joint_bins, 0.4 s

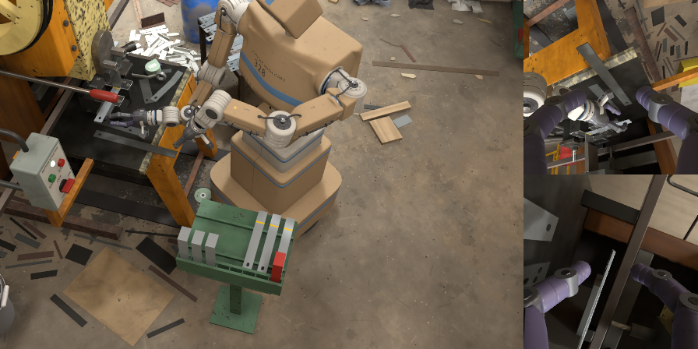R joints 20 4 -24 64 61 -7 0, 543 -423 31, 75 -66 -8, 26 17 95, 36, tips 0 -27 146, 0 26 147. L joints 98 -3 -81 67 -71 1 -14, 461 -65 175, 14 -45 -88, 99 12 10, 46, tips 0 32 146, 0 -31 147. Torso joints 322. Base. Camera 1111 885 1655, -42 -37 -83, -71 70 5

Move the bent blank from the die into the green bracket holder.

136 131 134 116 121 127 133 52 128 132 128 128 124 128 128 128 128 128 128 128 128 93 128 128 128 128 128 128 128 128 128 128
